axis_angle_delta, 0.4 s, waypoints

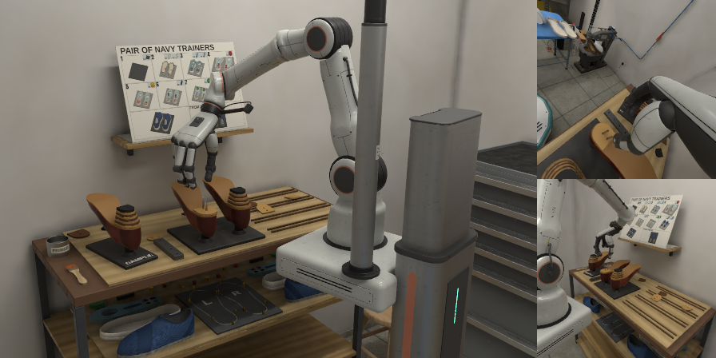R 518 138 223, 1 1 -100, -10 100 1, 56, tips 21 27 176, 34 105 178, 9 105 178, -14 57 93, -30 55 84. Base. Camera -724 1228 717, 64 -72 -29, -75 -67 0

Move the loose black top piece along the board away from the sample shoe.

position: 0.1 0.4 -0.1; rotation: -0.96 0.28 0.08 0.4; gripper: 5.7; thumb: 0.0 0.0 0.0; index: 0.0 0.0 0.0; middle: 0.0 0.0 0.0; ring: 0.0 0.1 0.0; little: 0.1 0.0 -0.1
base: 2.2 9.2 0.1
